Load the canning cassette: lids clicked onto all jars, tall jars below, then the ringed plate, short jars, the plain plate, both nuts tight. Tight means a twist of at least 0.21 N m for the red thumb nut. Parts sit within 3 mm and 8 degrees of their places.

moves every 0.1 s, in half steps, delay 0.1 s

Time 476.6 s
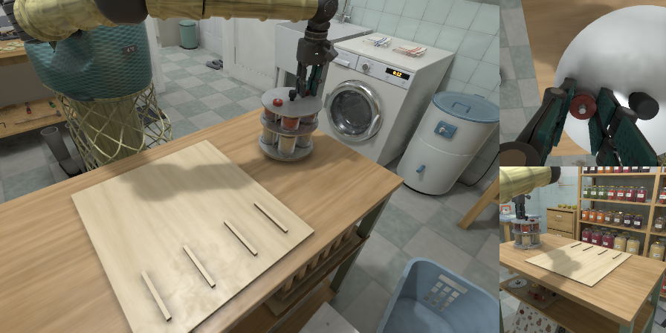C541 R548594454500600500404500471027e434528418

R502500501500516500500
R502500501500544500500
R502500501500564500500
R502500501500570500500
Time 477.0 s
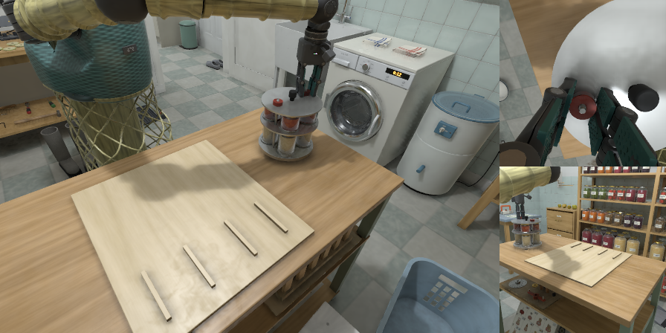C541 R548594454500600500400500498027e434527418

R502500501500570500500e498478509
R502500501500572500500
R502500501500572500500
R502500501500572500500
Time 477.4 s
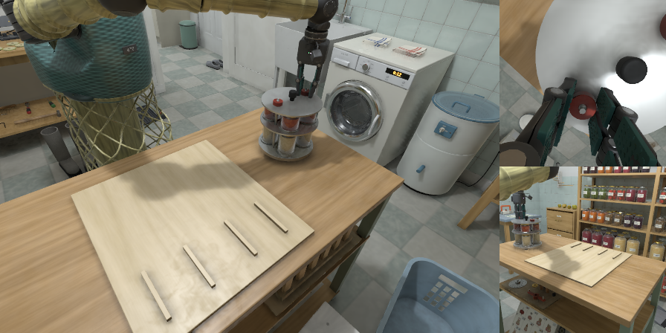C541 R548594454500600500412500548027e434523420

R502502501500572500500
R502502501500572500500
R502502501500572500500
R502502501500572500500
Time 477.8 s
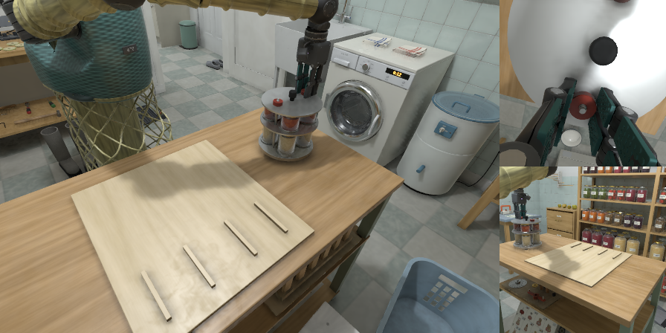C541 R548594454500600500448500586027e434520421

R502502501500560500500
R502502501500542500500
R502502501500530500500
R502502501500526500500
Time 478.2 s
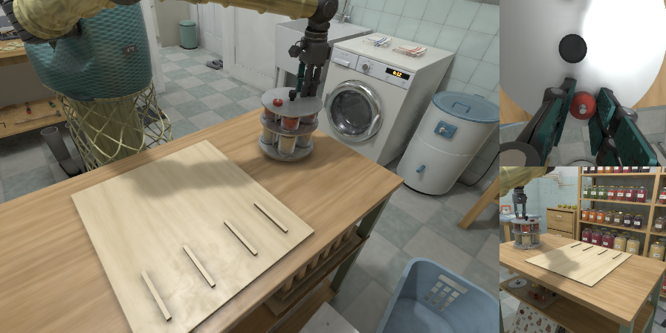C541 R548594454500600500480500598027e434518422

R502502501500524500500
R502502501500524500500
R502502501500534500500
R502502501500554500500
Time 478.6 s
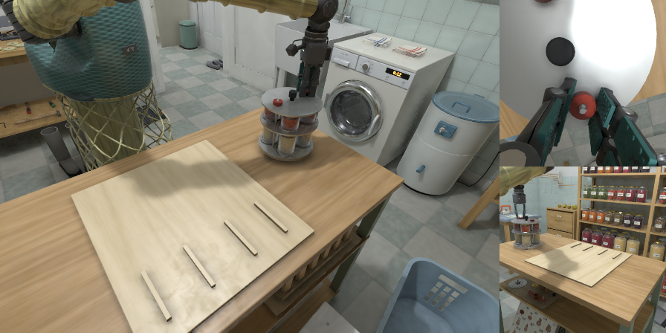C541 R548594454500600500500500600027e434517423

R502502501500568500500
R502502501500572500500
R502502501500560500500
R500502500500542500500
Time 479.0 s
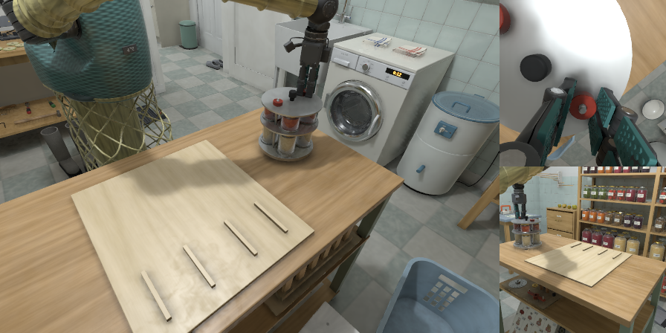C541 R548594454500600500546500589027e434514425

R500502500500530500500
R500502500500524500500
R502502501500524500500
R502502501500524500500
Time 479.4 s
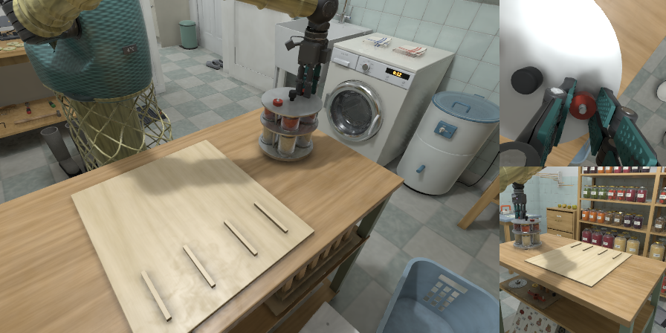C541 R548594454500600500563500578027e434513426

R502502501500534500500
R500502500500552500500
R500502500500566500500
R500502500500570500500
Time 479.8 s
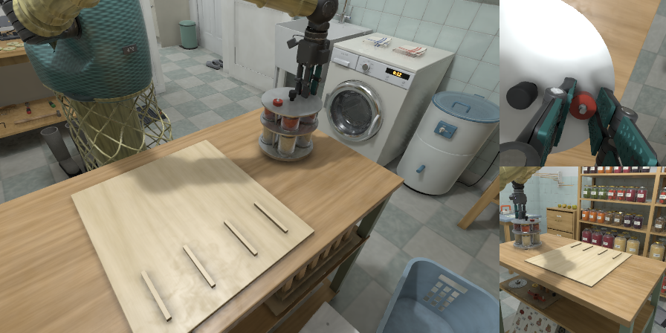C541 R548594454500600500586500551027e434510428

R500502500499572502500
R500502500499570502500
R500502500500570500500
R500502500500570500500e500478521
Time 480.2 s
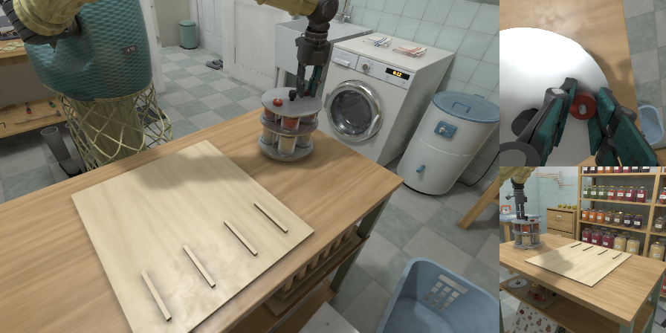C541 R548594454500600500600500500026e434507431

R500502500500560500500
R502500501500498500500
R500500500
hold
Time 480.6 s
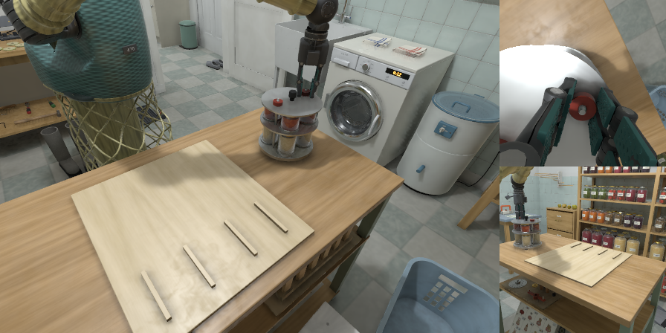C541 R548594455500600500599500488027e434506432

hold
hold
R500500500500520500500
R500500500500544500500
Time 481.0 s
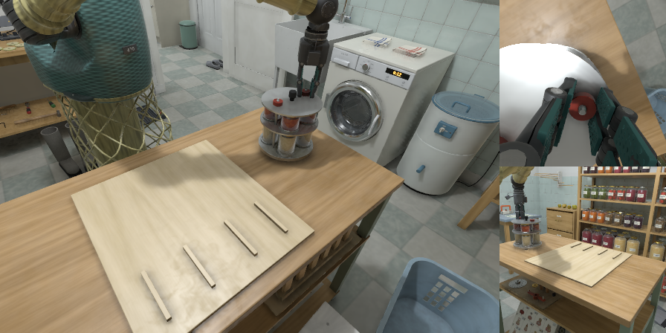C541 R548594455500600500599500483027e434505433

R500500500500554500500
R500500500499556502500
R500500500500556500500
R500500500500554500500
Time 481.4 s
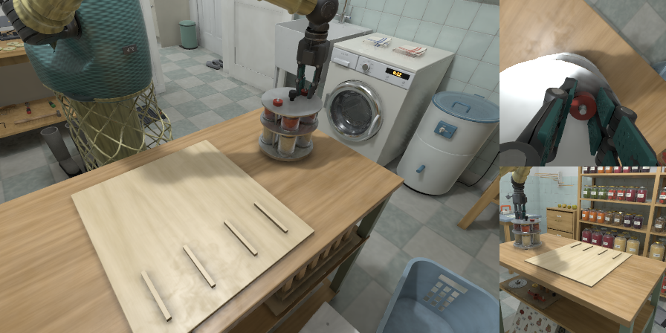C541 R548594454500600500583500445025e434502436

R500500500500544500500
R500500500500534500500
R500500500500520500500
hold
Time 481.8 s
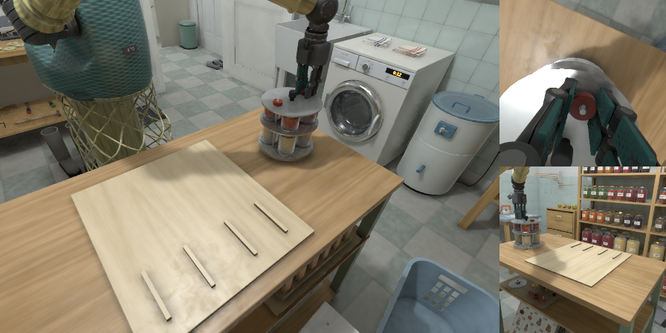C541 R548594454500600501568500427026e434501437

hold
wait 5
R500500500500504500510
hold
hold
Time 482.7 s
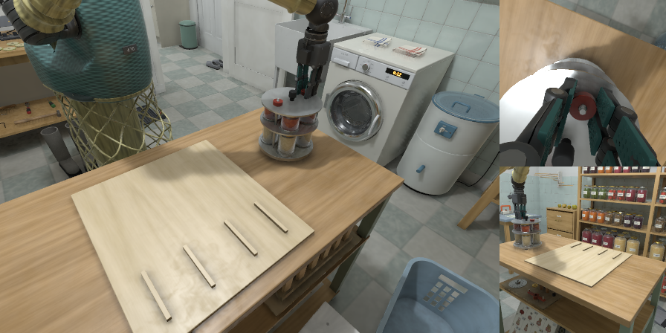C541 R548594454500600501567500426036e434501437

hold
R499500502500478500500
R499500502500438500500
R500500500500408500500
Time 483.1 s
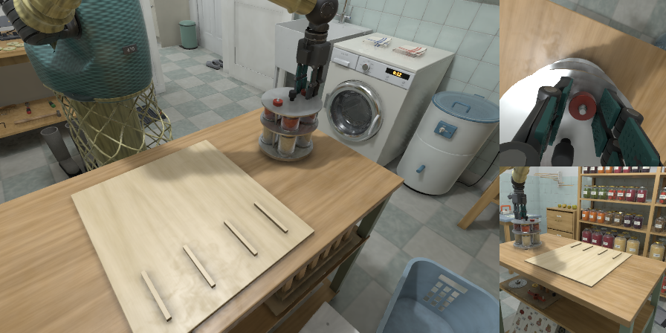C541 R548594455500600501576500435036e434502436

R501500498500400500500
R500500500500400500500
R499500502500398500500
R500498500501398498500
